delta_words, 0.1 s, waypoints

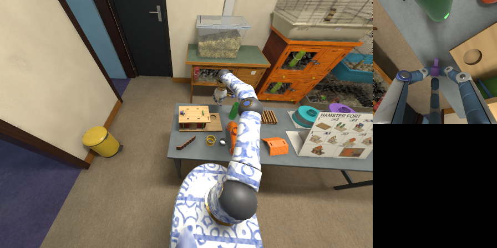R 252 688 698, 10 99 11, -90 14 -42, 16, tips 0 -15 147, 11 9 147, -17 10 146. Base. Camera 784, 0 82 58, 100 0 0

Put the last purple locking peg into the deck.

R left 8 up 31 near 16 cw 23 tipleft 5 close 14t500511495i488485491m500500500 B500500500
